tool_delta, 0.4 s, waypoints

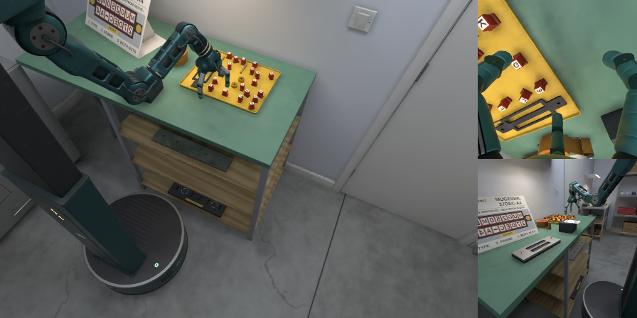R -79 839 937, 0 100 0, -100 0 -8, 125, tips 0 -71 152, 61 35 153, -61 35 153. Base. Camera 1836, 4 82 56, 100 -5 0

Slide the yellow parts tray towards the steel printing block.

R500500521500500500501t500500500i500500500m500500500 B500500500
